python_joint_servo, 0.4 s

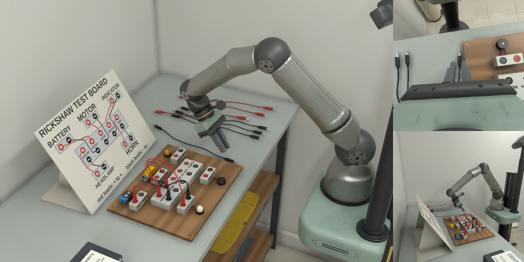R joints -20 38 -25 98 14 82 -8, 454 19 52, -56 3 -83, 6 100 0, 14. Torso joints 440. Camera -100 1265 1048, 39 -73 -56, -89 -46 -2
arm.servo_j([-0.342, 0.665, -0.440, 1.708, 0.249, 1.438, -0.145])
arm.gripper.move(0.014)
torso.move(0.440)

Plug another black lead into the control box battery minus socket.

arm.servo_j([-0.406, 0.522, -0.484, 1.898, 0.277, 1.093, -0.121])
